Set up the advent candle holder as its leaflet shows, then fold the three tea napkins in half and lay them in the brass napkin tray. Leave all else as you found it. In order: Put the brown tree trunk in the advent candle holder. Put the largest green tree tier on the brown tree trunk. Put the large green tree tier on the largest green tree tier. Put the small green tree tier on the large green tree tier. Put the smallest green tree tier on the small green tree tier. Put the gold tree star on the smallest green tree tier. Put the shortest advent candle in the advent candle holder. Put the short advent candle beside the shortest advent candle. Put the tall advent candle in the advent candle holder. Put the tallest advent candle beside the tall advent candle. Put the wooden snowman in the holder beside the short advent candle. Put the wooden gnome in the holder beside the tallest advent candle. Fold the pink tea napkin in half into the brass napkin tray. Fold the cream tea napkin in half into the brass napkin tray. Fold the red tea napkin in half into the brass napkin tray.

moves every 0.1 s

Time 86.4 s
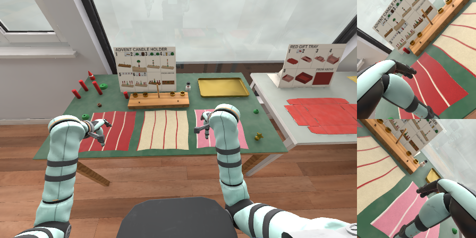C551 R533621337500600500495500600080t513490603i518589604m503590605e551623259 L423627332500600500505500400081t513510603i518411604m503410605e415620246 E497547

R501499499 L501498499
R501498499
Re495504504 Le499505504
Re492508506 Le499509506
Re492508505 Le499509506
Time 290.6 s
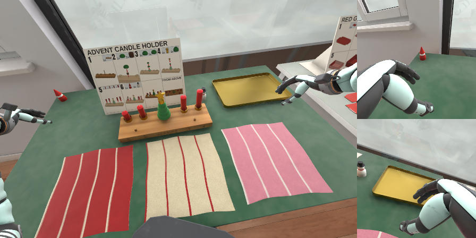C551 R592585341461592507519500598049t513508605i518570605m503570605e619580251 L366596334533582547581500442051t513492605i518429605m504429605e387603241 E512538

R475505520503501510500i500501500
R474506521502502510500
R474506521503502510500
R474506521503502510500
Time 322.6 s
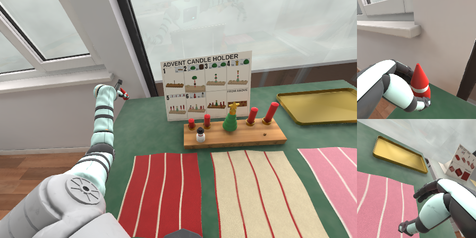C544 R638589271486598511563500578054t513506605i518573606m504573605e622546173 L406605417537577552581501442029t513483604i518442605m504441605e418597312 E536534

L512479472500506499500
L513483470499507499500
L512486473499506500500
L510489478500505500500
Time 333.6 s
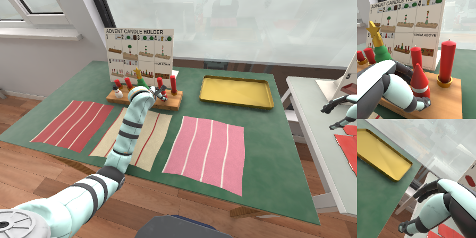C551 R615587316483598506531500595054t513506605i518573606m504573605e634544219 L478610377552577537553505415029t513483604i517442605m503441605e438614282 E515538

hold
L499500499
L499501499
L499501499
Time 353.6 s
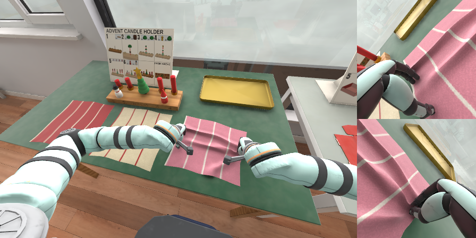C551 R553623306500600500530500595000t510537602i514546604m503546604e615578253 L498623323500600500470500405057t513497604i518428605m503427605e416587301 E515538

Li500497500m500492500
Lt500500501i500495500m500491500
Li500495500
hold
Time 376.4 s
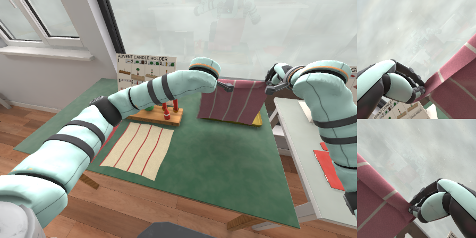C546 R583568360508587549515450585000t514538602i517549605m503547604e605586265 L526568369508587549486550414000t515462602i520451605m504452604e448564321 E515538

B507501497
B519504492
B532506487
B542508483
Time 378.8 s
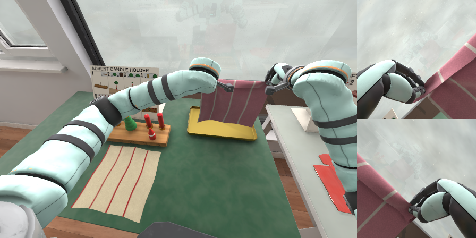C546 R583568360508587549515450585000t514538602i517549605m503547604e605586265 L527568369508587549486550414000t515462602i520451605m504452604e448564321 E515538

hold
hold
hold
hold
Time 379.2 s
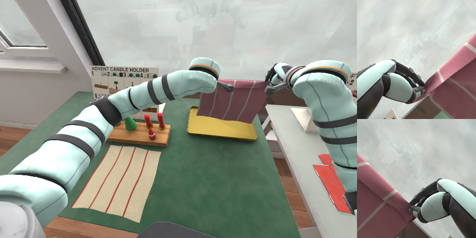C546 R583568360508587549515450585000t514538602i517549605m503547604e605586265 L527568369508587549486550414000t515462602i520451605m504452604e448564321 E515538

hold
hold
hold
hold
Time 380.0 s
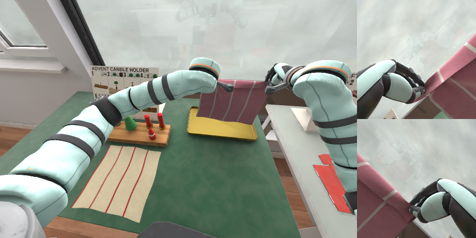C546 R583568360508587549515450585000t514538602i517549605m503547604e605586265 L527568369508587549486550414000t515462602i520451605m504452604e448564321 E515538

hold
hold
hold
hold
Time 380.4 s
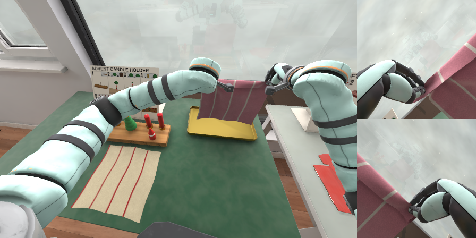C546 R583568360508587549515450585000t514538602i517549605m503547604e605586265 L527568369508587549486550414000t515462602i520451605m504452604e448564321 E515538

hold
hold
hold
hold
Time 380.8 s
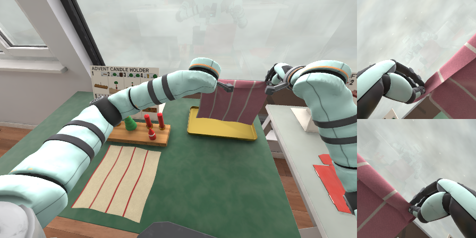C546 R583568360508587549515450585000t514538602i517549605m503547604e605586265 L527568369508587549486550414000t515462602i520451605m504452604e448564321 E515538

hold
hold
hold
hold
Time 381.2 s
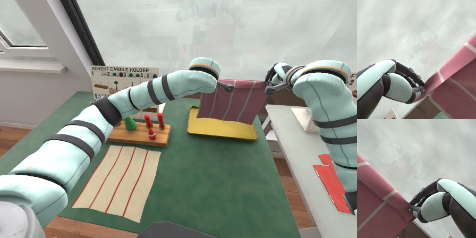C546 R583568360508587549515450585000t514538602i517549605m503547604e605586265 L527568369508587549486550414000t515462602i520451605m504452604e448564321 E515538

hold
hold
R499500498 L499500498
R499501497 L499501497
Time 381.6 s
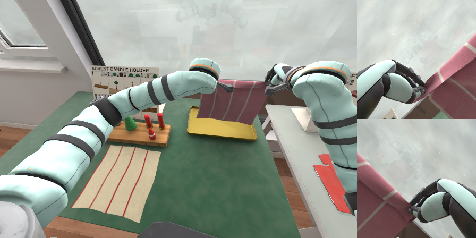C546 R583569360508587549515450585000t514538602i517549605m503547604e605586265 L526569369508587549486550414000t515462602i520451605m504452604e448564321 E515538

R499503495 L499503495
R498504494499500500500 L498505494499500500500
R498506494 L498507494
R498508493499500500500 L498508493499500500500
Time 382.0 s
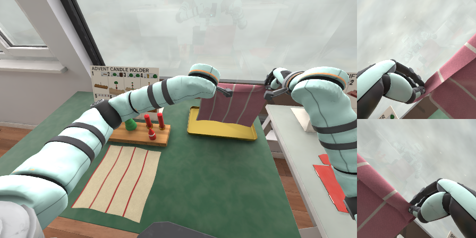C546 R583572358508587548515451586000t514538602i517549605m503547604e605588264 L526572367508587548486549414000t515462602i520451605m504452604e447566321 E515538

R498508492499500500500 L498509492
R498508492499499500500 L499509492499500500500
R498509493498499500500 L499509493
R498509493 L498509493499500501500
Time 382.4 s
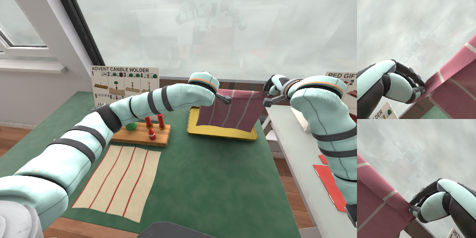C546 R582577355508588547514453587000t514538602i517549605m503547604e605591261 L526577364508588547485548413000t515462602i520451605m504452604e446570320 E515538

R498510495 L498510494
R499510497 L499510496499500500500
R499510497 L499511497
R499511498 L499511498e498503499
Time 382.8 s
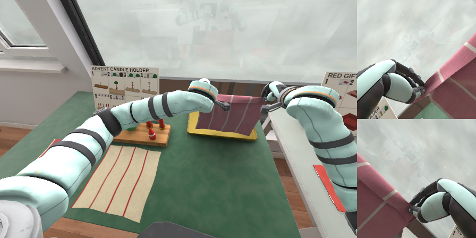C546 R582581353508588546514453587000t514538602i517549605m503547604e605594258 L525581363508588546485547413000t515462602i520451605m504452604e446573319 E515538

R500509502 L500510501e498500500
R501508505501500500500 L500508504501500500500
R500507507 L500506507
R500506508501500500500 L501506509502500499500
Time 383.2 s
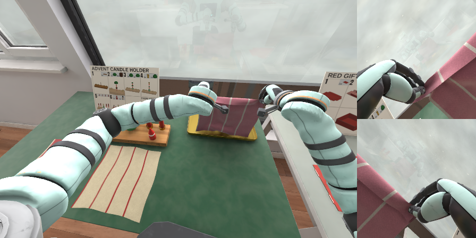C546 R583586356508588547514452587000t514538602i517549605m503547604e605595257 L526586366508588547485548413000t515462602i520451605m504452604e445573319 E515538

R501505509502500500500 L501505510
R501504509 L501504509502500500500
R501505509502500499500 L500505508502500500500
R501505508502500499500 L500505508
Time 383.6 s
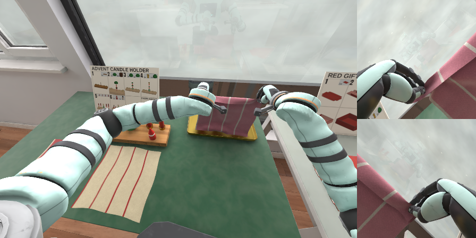C546 R583589360508587549514450586000t514538602i517549605m503547604e604596258 L527589370508587549486550415000t515462602i520451605m504452604e445573319 E515538

R501506508502500500500 L501506509502500499500
R501506508502500500500 L501506508
R501506508502500499500 L501506508502500500500
R500506508502500499500 L501506508503500500500
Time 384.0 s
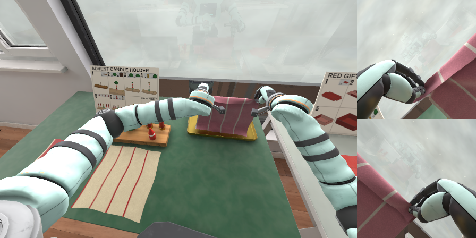C546 R584592365509585551513448584000t514538602i517549605m503547604e602596259 L527592374508585551486552416000t515462602i520451605m504452604e446574319 E515538

R501506508503500500500 L501506508
R501505507 L500506508502500499500
R500505506502500500500 L500505507
R500504506 L500504505502500500500m500507497e502497501
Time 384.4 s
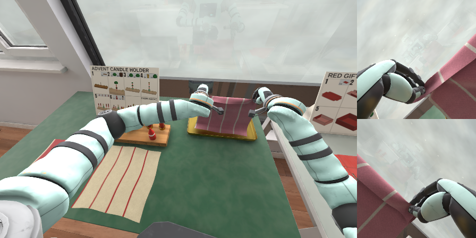C546 R585596368509584554513445583000t514538602i517549605m503547604e601597259 L528596378509584554486554417000t515462602i520452605m504452604e447575318 E515538

R500502504 L500502503
R500501502501500500500 L500501502
hold
hold
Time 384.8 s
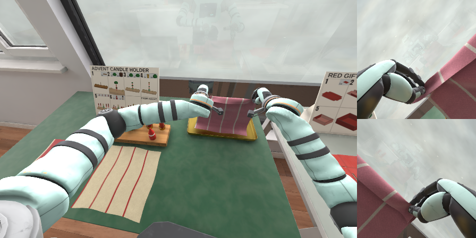C546 R585597370508583555513444582000t514538602i517549605m503547604e600597260 L528597379509583555486555418000t515462602i520452605m503452604e448574319 E515538

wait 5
L499499499
R500500500 L499500500501500499500
R500501502501500499500 L500501502
R500503504 L500504504501500500500
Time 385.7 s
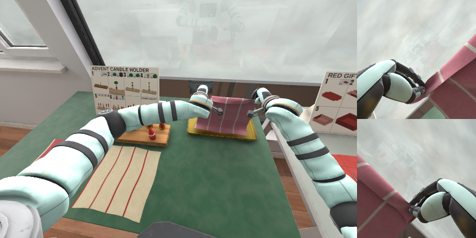C546 R585598371509583555513444582000t514538602i517549605m503547604e600597260 L528598380509583555487556418000t515462602i520452605m503452604e448574319 E515538

R500505505501500500500 L500505505
R500507507502500500500 L501507507502500500500
R501509508503501499500 L501508508503500499500
R501509508 L501509508
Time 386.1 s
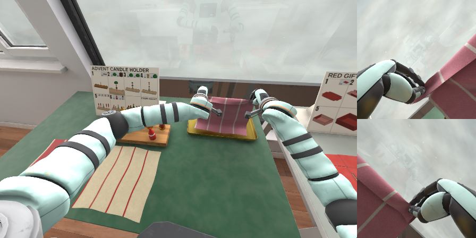C546 R586601374510581558513442580000t514538602i517549605m503547604e598598261 L529601384509581558487558420000t515462602i520452605m503452604e449575318 E515538

R501509509502500500500 L501509508502500500500
R501509509502500500500 L500509509503500500500
R501509508502500500500 L501509509
R501509508503500499500 L501509508502500499500
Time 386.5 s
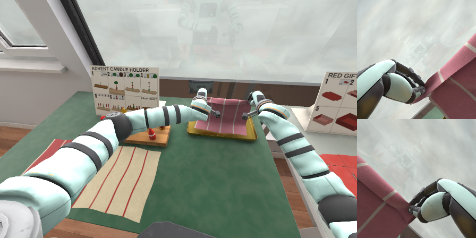C546 R586606379510580560513440579000t514538602i517549605m503547604e596598263 L530606388509580560487561422000t515462602i520452605m503452604e452577317 E515538

R501509508 L501509508502501499500
R501508509502500500500 L501509509502501500500
R501508509502500500500 L500508509502500500500
R501508509 L500508509502500499500
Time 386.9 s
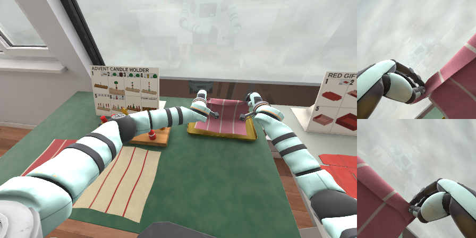C546 R587611383510578562513437577000t514538602i517549605m503547604e592598265 L530611393510578562487563423000t515462602i520452605m503452604e455578316 E515538

R501508509502500500500 L501508509
R501508509 L501507509501500500500m501507497
R501507509501500499500 L501507509502500500500e516498498
R501507509501500499500 L501508509
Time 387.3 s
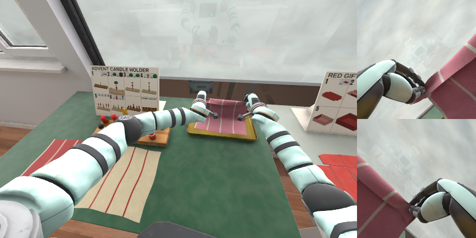C546 R588616388510576564512436575000t514538602i517549605m503547604e588596269 L531616398510576564487565425000t515462602i520452605m504453604e460578315 E515538

R501507510502500500500 L501508509501500499500
R502508509 L500508509
R501507508 L500508509501500500500
R500508506 L501507506
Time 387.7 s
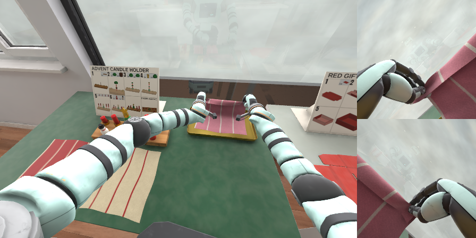C546 R589620393510575565512434574000t514538602i517549605m503547604e582593274 L532620403511575565488566426000t515462602i520452604m504453604e468579313 E515538

R500506502499501500500 L500506501499500500500
R500501496496501500500 L498505495495500501500
R498501489493500501500e517496496 L497503489493499501500
R498503485492500501500 L497501486492499501500
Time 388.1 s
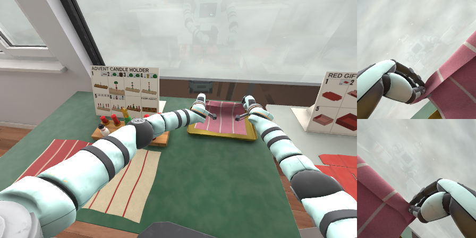C546 R589623392510579560513439578000t514538602i517549605m503547604e584591274 L532624401510579560487561422000t515462602i520452605m504452604e468579313 E515538

R498503485491500501500 L497502486491500501500
R497503486491499502500 L497502487491501501500
R496504487491499502500 L497502487492500502500
R497503488491500501500 L497503488492500502500
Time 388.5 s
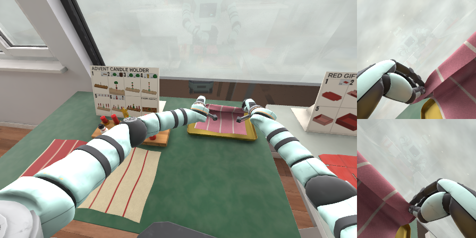C546 R588625386508586550514450585000t514538602i517549605m503547604e590591271 L531626396508587549486550415000t515462602i520452605m504452605e463579314 E515538

R498503488491500501500 L497503488491500501500
R497503488491500502500 L497503488491500501500
R497503489491500502500 L498503489491500501500
R498503490492500501500 L498504490491500501500
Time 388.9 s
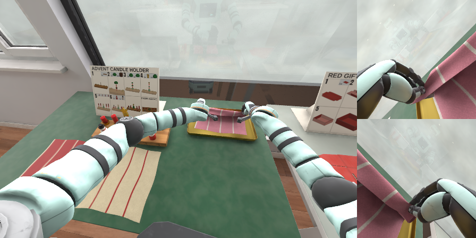C546 R587628381506593537516462591000t514538602i517549605m503547604e593591270 L530628391506593537485538409000t515462602i520452604m504452605e461579315 E515538

R498503490492500501500 L497504490492500502500i497515494e501496501
R498503490492500501500 L498503491493500501500
R498502492494499501500e502494503 L498502492494500501500
R498501494496499501500 L498501493495500501500
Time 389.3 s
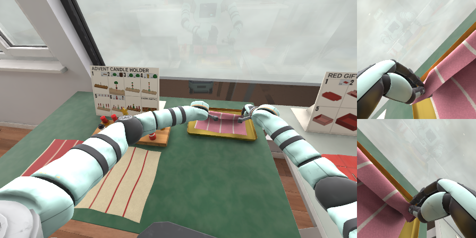C546 R586630378504596527515473595000t514538602i517549605m503547604e594590270 L529631387504596527484527405000t514462602i518452605m504452605e460578315 E515538

R499500495497500501500 L499500495497500500500t502480490i499515493
R499499497498500500500
L499498498499500500500
Lm500508496
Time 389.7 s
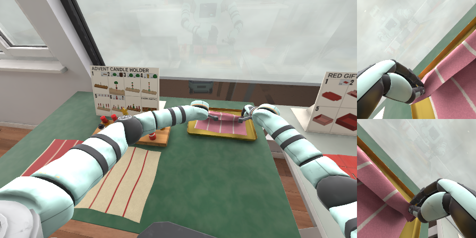C546 R586631377504597524515476596000t514538602i517549605m503547604e595589271 L529631386504597524484524404000t514462602i518452605m504452605e460578315 E515538

L499498499
R500498498 Li499516493
hold
hold
hold
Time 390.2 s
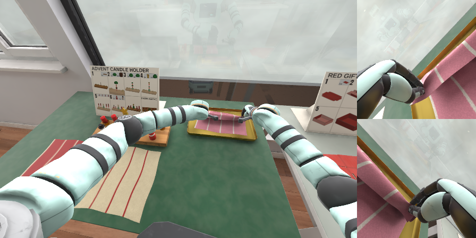C546 R586631376504597524515476596000t514538602i517549605m503547604e595589270 L529631386504597523484524404000t513462602i516452605m503453605e460578315 E515538

hold
hold
R499499498499501500500 L499499498
R499499496 L498500497499500500500
R498500494498500501500 L498500495498501501500
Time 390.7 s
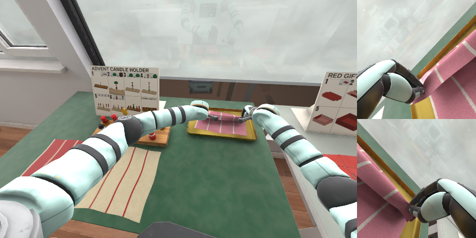C546 R586631376504597523516477596000t514538602i517549605m503547604e595589270 L529632385504597522484523404000t513462602i515452605m503453605e460578315 E515538

R498501493497501501500 L499501493497501501500
R498502492496501501500 L499502492496501501500
R498502491495501501500 L498502492495501501500
R498502490495501500500 L498503491495501500500
